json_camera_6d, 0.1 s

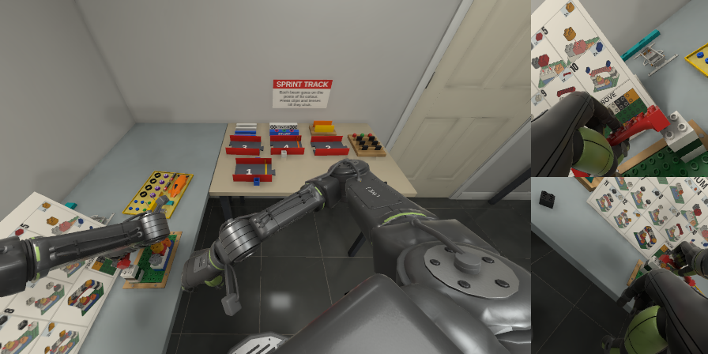R -150 281 501, 1 71 70, -99 8 -8, 27, tips 15 18 125, 15 76 125, 7 44 74, -10 40 66, -21 39 59. L -420 226 614, -23 67 71, 97 18 14, 0, tips 16 -43 120, 20 -52 123, 7 -46 61, -10 -43 56, -22 -42 51. Base. Camera 1440, 0 -71 -70
{"right": {"position": [-0.150, 0.281, 0.501], "rotation": [0.112, 0.694, -0.711, -0.994, 0.083, -0.075], "gripper": 0.027, "thumb": [0.015, 0.018, 0.125], "index": [0.015, 0.076, 0.125], "middle": [0.007, 0.044, 0.074], "ring": [-0.010, 0.040, 0.066], "little": [-0.021, 0.039, 0.059]}, "left": {"position": [-0.420, 0.226, 0.614], "rotation": [0.032, -0.723, 0.691, 0.973, 0.179, 0.142], "gripper": 0.000, "thumb": [0.016, -0.043, 0.120], "index": [0.020, -0.052, 0.123], "middle": [0.007, -0.046, 0.061], "ring": [-0.010, -0.043, 0.056], "little": [-0.022, -0.042, 0.051]}, "base": [0.000, 0.000, 0.000]}

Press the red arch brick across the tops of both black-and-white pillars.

{"right": {"position": [-0.150, 0.281, 0.501], "rotation": [0.111, 0.695, -0.710, -0.994, 0.083, -0.075], "gripper": 0.027, "thumb": [0.015, 0.018, 0.125], "index": [0.015, 0.076, 0.125], "middle": [0.007, 0.044, 0.073], "ring": [-0.010, 0.040, 0.066], "little": [-0.021, 0.039, 0.059]}, "left": {"position": [-0.419, 0.226, 0.614], "rotation": [0.033, -0.724, 0.689, 0.973, 0.180, 0.142], "gripper": 0.000, "thumb": [0.015, -0.037, 0.120], "index": [0.017, -0.059, 0.124], "middle": [0.007, -0.046, 0.062], "ring": [-0.010, -0.043, 0.056], "little": [-0.022, -0.042, 0.051]}, "base": [0.000, 0.000, 0.000]}
